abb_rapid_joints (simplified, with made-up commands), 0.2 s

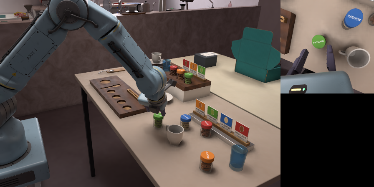R joints 28 38 14 105 33 27 87, 617 -108 84, 41 28 -87, 54 -84 -1, 54. Torso joints 527. Base. Camera 179 -799 542, 40 81 -42, 89 -45 0
MoveAbsJ [28.3,38.4,13.6,105.1,32.8,27.3,86.6], v10, fine, tool0;
g_MoveTo 53.8;
Set_torso [526.6];
Set_base [0.0,0.0,0.0];

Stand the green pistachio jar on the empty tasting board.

MoveAbsJ [27.2,42.0,14.2,103.6,34.5,24.3,86.5], v200, fine, tool0;
Set_base [0.0,0.1,0.0];
